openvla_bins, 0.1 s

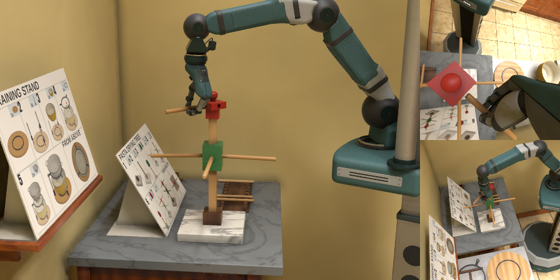R -56 -96 1691, -42 64 65, 48 76 -44, 7, tips 15 35 124, 21 57 125, 4 58 125. Base. Camera 754, 0 -97 -26

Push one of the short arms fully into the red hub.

128 128 128 128 128 128 0 128 128 128 128 128 128 129 127 127 128 128 128
